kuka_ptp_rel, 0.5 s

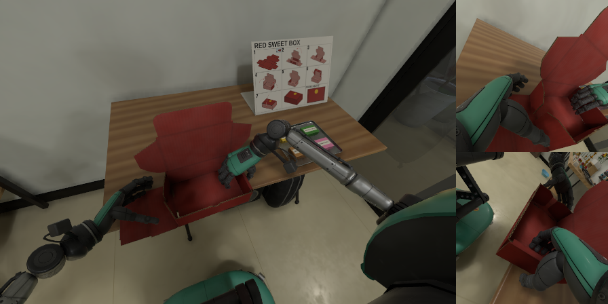R joints 21 45 -23 106 79 -79 -65, 415 -186 728, 1 -1 -100, -1 100 -1, 55, tips 15 12 124, 21 82 125, 4 82 125, -13 82 121, -27 84 109. L joints -2 46 -25 112 99 -20 8, 414 74 756, -3 -93 -38, -100 1 3, 96, tips 15 11 123, 21 -120 115, 4 -117 119, -13 -114 118, -28 -103 103. Torso joints 204. Base. Head -20 41. Camera 153 -28 1246, 58 -25 -77, -33 -94 6

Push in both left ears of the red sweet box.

R: PTP_REL {A1 1.29, A2 -1.48, A3 -3.13, A4 -0.80, A5 -4.49, A6 0.40, A7 1.56}
R: GRIP(55.0)
L: PTP_REL {A1 -0.11, A2 1.07, A3 -1.34, A4 1.29, A5 -3.92, A6 3.02, A7 3.56}
L: GRIP(88.3)
L: SET_thumb({thumb_x 0.2, thumb_y -2.6, thumb_z -0.3})
L: SET_index({index_x 0.0, index_y 19.1, index_z 6.8})
L: SET_middle({middle_x 0.1, middle_y 13.0, middle_z 3.3})
L: SET_ring({ring_x 0.1, ring_y 10.7, ring_z 0.9})
L: SET_little({little_x -0.5, little_y 3.3, little_z 1.9})
